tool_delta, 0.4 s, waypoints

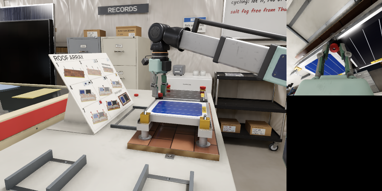R 64 165 778, 0 100 0, 77 0 64, 34. Base. Camera 1157, 0 22 98, 100 0 0

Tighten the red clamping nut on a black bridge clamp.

R500500500500500498487
